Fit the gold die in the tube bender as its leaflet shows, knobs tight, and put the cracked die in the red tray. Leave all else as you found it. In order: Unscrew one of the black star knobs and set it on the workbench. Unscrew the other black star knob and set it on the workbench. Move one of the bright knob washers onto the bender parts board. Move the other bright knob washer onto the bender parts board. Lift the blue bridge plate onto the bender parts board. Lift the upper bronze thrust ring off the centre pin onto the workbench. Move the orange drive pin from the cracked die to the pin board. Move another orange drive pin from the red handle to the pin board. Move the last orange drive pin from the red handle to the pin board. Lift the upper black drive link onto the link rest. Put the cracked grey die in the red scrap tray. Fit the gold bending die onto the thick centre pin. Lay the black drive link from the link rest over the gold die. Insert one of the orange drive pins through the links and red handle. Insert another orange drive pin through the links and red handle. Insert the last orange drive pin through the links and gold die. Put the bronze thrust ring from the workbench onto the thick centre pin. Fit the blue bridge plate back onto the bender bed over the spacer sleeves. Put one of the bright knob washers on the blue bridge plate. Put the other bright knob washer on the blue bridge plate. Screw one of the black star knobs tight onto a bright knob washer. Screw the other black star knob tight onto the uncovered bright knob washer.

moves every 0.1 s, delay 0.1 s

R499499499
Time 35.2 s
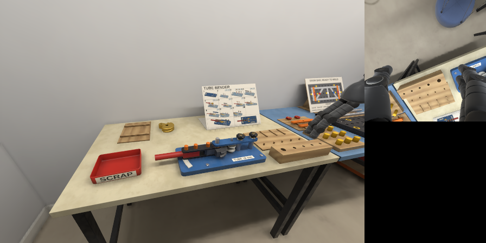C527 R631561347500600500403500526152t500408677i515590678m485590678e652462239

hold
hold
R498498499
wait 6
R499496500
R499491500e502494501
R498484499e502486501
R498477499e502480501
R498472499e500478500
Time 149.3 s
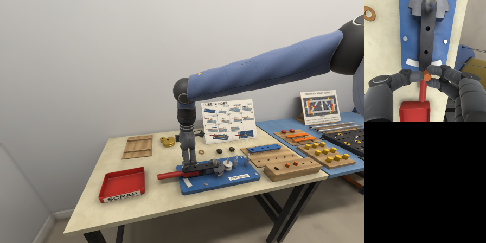C527 R504617377501600494522494403006t500485658i515513659m485514660e596498336

R528471503
R547478504500501500500m500497499
R561484505t500504499i500497499m500496499e541488474
R567489506e535478467
R567491506t500504498e533481468
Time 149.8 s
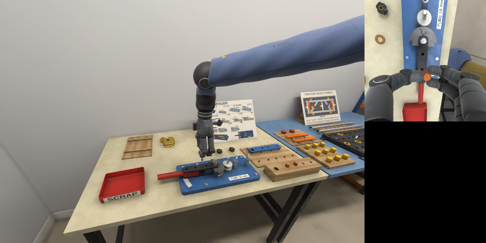C527 R526605379500600494521494402005t500485658i515512659m485513660e610490325

R566494506e535493472
R567496506e537500475
R568498506e535503476
R568498506e533503477
R568500505e530505478
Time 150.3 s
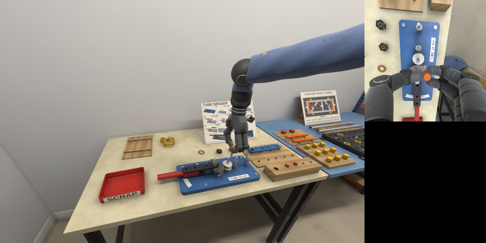C527 R562603383500600494521494402005t500485658i515512660m485513660e629485309

R567501505e527506480
R567502506e525507481
R567502506e523507483
R567503506e521508485
R567504506e519510487
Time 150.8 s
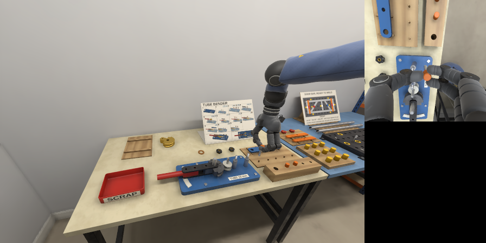C527 R598605386500600494521494402005t500485658i515512660m485513660e644488297

R567505506e521517489
R567506506
R567509506
R567510506
R565513506
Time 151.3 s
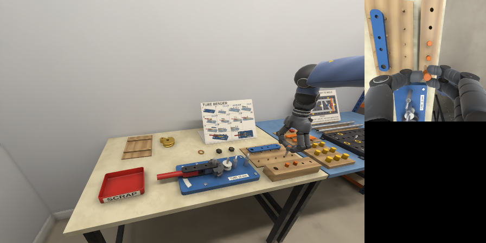C527 R634609390499600494521494402005t500485658i515512660m485513660e654494291

R561516505e507515504
R549520504
R533520503
R516515502
R504507501
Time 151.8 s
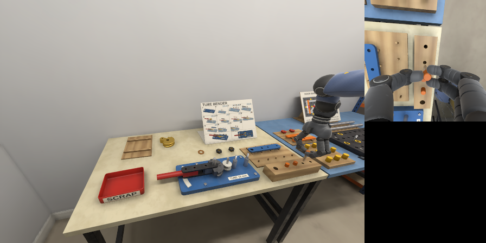C527 R660620392500600494521494402005t500485658i515512660m485513660e659502290

hold
hold
R498498500500500499500m500495498
hold
hold
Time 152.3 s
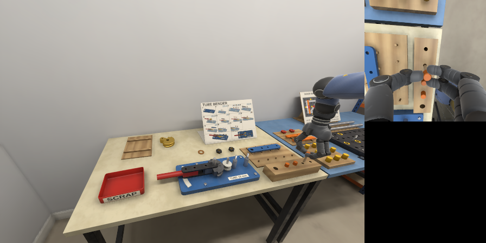C527 R660621393501600494521494402005t500485658i515512660m485513660e659503291

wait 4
R498497499
hold
hold
hold
R498499499
R498500499
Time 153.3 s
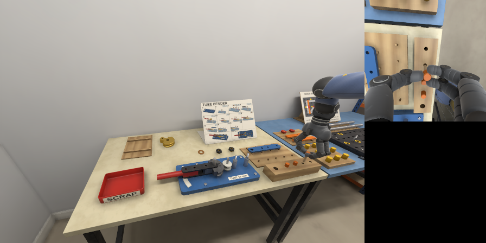C527 R660621393501600494521494402005t500485658i515512660m485513660e659503291

R498502499
R498503500
R498504500
R499504499
R499504499
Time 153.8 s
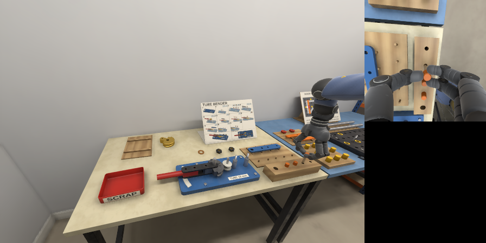C527 R660623393501600494521494402005t500485658i515512660m485513660e659504292

R499504499
R499504499e504511503
R499504499e505513503
R499504499e505513503
R498504499e504512503
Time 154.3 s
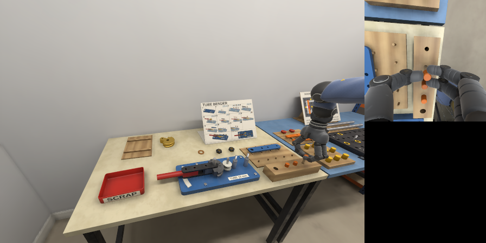C527 R660626393501600494521494402005t500485658i515512660m485513660e661507292

R499504499
R499504499
R498503500
R498503499
R498504499
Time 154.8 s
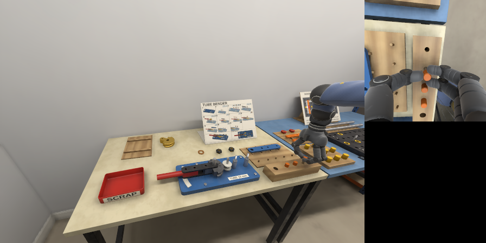C527 R660629393501600494521494402005t500485658i515512660m485513660e662510292

R499504499
R499504500
R499504499
R498504499
R498504499
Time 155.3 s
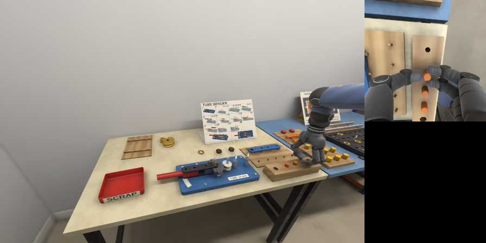C527 R660632393501600494521494402005t500485658i515512660m485513660e663512293

R499503499
Rt500503499m500496497
Rm500495497
Ri500498500m500496497
hold
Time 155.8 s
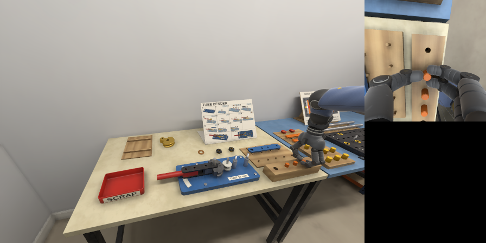C527 R660634393501600494521494402005t500485658i515512660m485512660e663513293

Rt500502500i500499500m500498499
R498497500t500500499i500500499m500500501
Rt500498499i500501499m500502500
R498496499t500497500i500503500m500503500
R499493499t500496500i500504500m500504499
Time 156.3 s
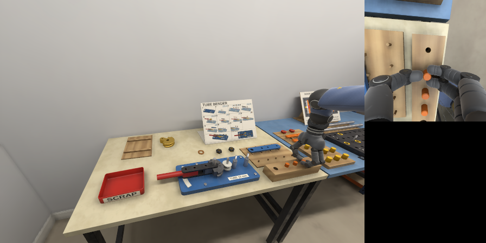C527 R660634393501600494521494402007t500484658i515513660m485513661e663513293

R499487499t500493500i500509500m500509499
R499482499t500485502i500516500m500516500
R498480499t500486500i500516500m500516500
R492477495500502500500i500511500
R481470487500505500500m500505500
